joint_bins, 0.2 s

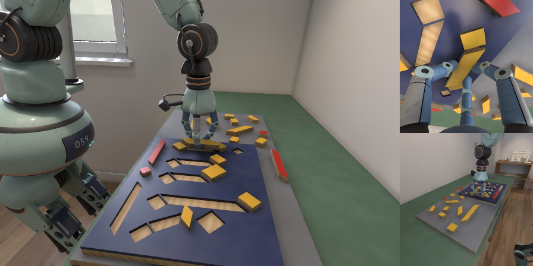R joints 7 29 110 9 33 -105, 451 -42 57, 2 7 -100, 0 100 7, 26, tips 0 -26 147, 15 10 146, -16 10 146. Torso joints 277. Base. Camera 514 -565 324, -10 90 -43, 99 12 2

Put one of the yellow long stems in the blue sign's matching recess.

128 130 128 128 127 127 19 128 128 128 128 128 128 128 128 128 128 128 128 128
